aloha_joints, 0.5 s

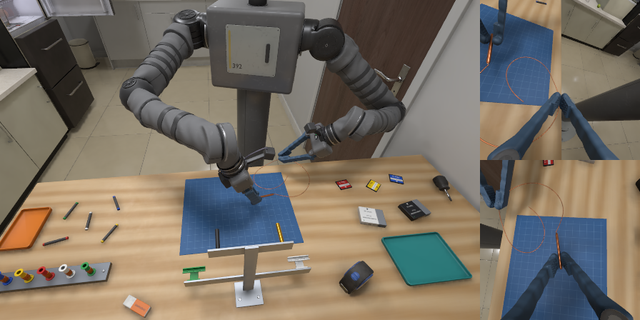R joints 75 10 -80 77 -116 98 -88, 514 95 915, -21 33 -92, 85 53 0, 5. L joints 0 52 -8 134 -116 94 -57, 324 162 915, -2 -73 -69, -95 -20 24, 0. Camera 933 140 1462, -71 -15 -69, -22 98 1
[-0.007, 0.916, -0.134, 2.336, -2.029, 1.648, -1.003, 0.00, 1.317, 0.177, -1.390, 1.338, -2.030, 1.711, -1.531, 0.04]

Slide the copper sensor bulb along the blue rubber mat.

[0.226, 0.950, -0.338, 2.187, -1.936, 1.792, -1.294, 0.00, 1.350, 0.158, -1.451, 1.144, -1.887, 1.806, -2.039, 0.00]
